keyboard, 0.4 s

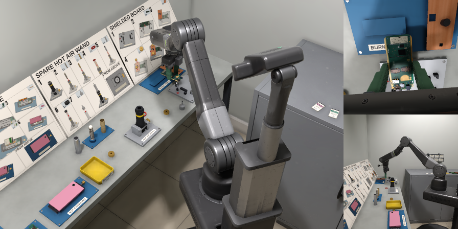R 11 1321 1657, 0 100 0, 59 0 81, 43. Base. Camera 1385, 0 69 72, 100 -1 0

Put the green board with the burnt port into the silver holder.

> d33 s12 e42 x6
